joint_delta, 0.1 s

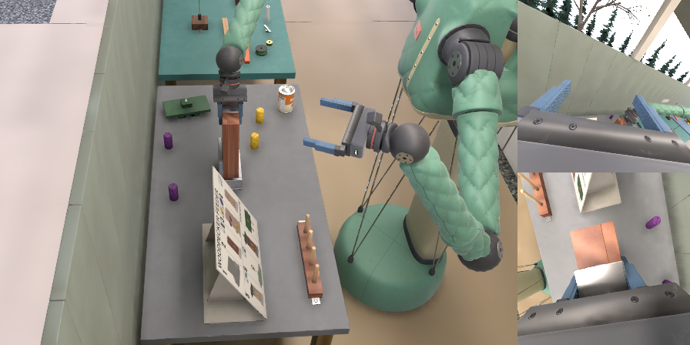R joints 92 21 -104 92 -81 57 157, 790 123 272, 0 36 -93, 100 1 0, 54. L joints 7 56 42 118 -86 62 0, 615 617 691, 89 -45 -7, -43 -88 22, 110. Torso joints 847. Camera 856 1574 1527, -8 -69 -72, -100 8 4

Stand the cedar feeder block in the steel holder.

R498500499499499500498490
